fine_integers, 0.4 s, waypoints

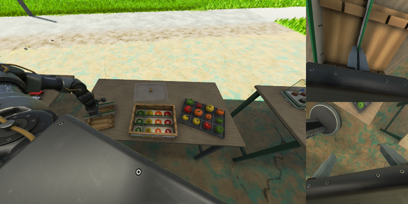R 461 -370 549, 0 0 -100, 91 -42 0, 110. L 301 586 42, 0 0 -100, -77 -64 0, 2. Base. Head 26 52. Camera 117 33 719, 55 27 -79, 44 -90 0
46059,-36998,54913,26427,16961,-5,11000,30088,58559,4191,-28435,13241,-12,246,0,0,0,4572,9075

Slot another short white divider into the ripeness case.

46073,-36992,54909,26427,16963,-7,11000,30324,57839,10689,-28658,12761,-26,40,1,0,-1,4572,9075
